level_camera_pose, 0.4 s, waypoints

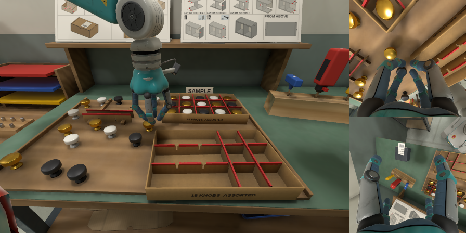R 286 -163 219, 42 91 -1, -72 34 60, 126, tips 0 -73 123, 72 0 123, 0 72 123, -72 0 123. L -56 202 319, 2 100 0, 100 -2 1, 17, tips 0 15 123, 15 0 123, 0 -15 123, -15 0 123. Base. Head 37 32. Camera 285, 0 53 85, 100 0 0
R572459305542591499428534560126t500500500i500500500m500500500r500500500 L486550330502600500600498501017t500500500i500500500m500500500r500500500 B500500500 E500500

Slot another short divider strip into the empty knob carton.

L459549344501600501588499548018i499500500m500499500
